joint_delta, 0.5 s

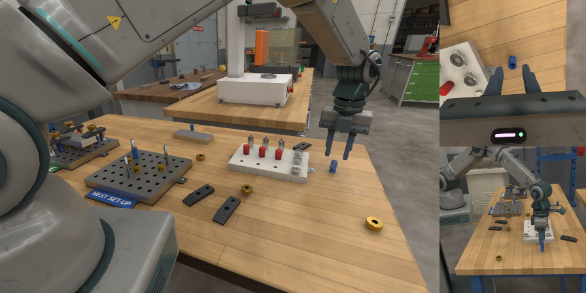R joints 46 55 -6 70 6 54 -27, 482 -482 63, 0 0 -100, -42 -91 0, 33. Torso joints 543. Base. Camera -71 -238 342, 89 13 -44, 13 -99 -3

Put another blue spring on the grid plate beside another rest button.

R499528502497502474501500 B500500500
